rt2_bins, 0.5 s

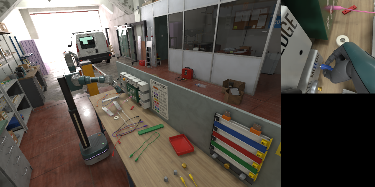R 601 -91 950, 63 20 -75, -6 -95 -31, 2, tips 13 36 124, 15 62 126, 6 45 62, -10 43 56, -22 42 51. Base. Camera -2 -1808 1763, 41 80 -44, 86 -50 -11

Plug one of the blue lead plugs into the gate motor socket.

0 113 129 119 107 143 141 232 129 122 128 128 130 128 128 127 130 128 127 130 128 128 130 128 128 128
